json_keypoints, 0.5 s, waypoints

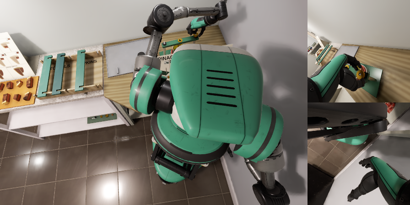R 36 -255 785, -67 -59 -46, 40 23 -89, 96, tips 15 -12 123, 21 106 124, 4 106 125, -13 107 122, -28 104 102. L 572 169 1036, 2 0 -100, -5 -100 -1, 35, tips 15 -23 124, 24 -74 125, 6 -73 125, -10 -40 65, -21 -39 59. Base. Camera -212 14 1778, 33 24 -91, 43 -90 -8
{"right": {"points": [116.9, -184.7, 839.6, 13.1, -268.3, 836.3, 59.6, -241.5, 733.5], "thumb": [15.0, -12.0, 123.1], "index": [21.1, 105.7, 124.2], "middle": [4.0, 106.3, 125.3], "ring": [-12.5, 106.7, 121.6], "little": [-28.1, 104.4, 102.2]}, "left": {"points": [570.3, 168.8, 1155.6, 570.7, 141.7, 1035.4, 573.7, 197.0, 1035.7], "thumb": [15.4, -22.9, 124.2], "index": [23.6, -73.5, 125.2], "middle": [5.8, -73.2, 125.0], "ring": [-9.5, -40.3, 65.4], "little": [-21.0, -38.9, 59.4]}, "base": [0.0, 0.0, 0.000]}

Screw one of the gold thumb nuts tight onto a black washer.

{"right": {"points": [116.7, -184.6, 839.4, 12.9, -268.2, 836.2, 59.4, -241.4, 733.3]}, "left": {"points": [570.9, 167.8, 1154.9, 580.5, 147.4, 1034.9, 561.6, 188.4, 1034.9], "thumb": [15.4, -25.4, 124.1], "index": [23.8, -66.6, 125.2], "middle": [6.8, -67.2, 125.3], "ring": [-10.2, -40.3, 66.5], "little": [-21.1, -38.5, 59.6]}, "base": [0.0, -0.1, 0.000]}
